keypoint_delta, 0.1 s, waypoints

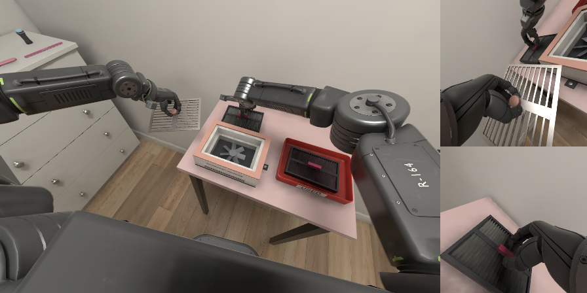R 101 479 511, 0 100 0, 32 0 95, 22, tips 13 22 105, 20 56 106, 5 57 106, -9 34 56, -18 33 50. L -174 409 437, 0 100 0, -62 0 -79, 10, tips 14 -30 103, 23 -55 105, 4 -51 105, -8 -36 47, -18 -35 43. Base. Camera 1325, 0 82 57, 100 0 0

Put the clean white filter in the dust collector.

R502515500505499515495499484t500508499i500492500m500491499r500500500l500500500 L501500500506499507493499491t500496499i498505499m501501499r500500500l500500500 B500500500
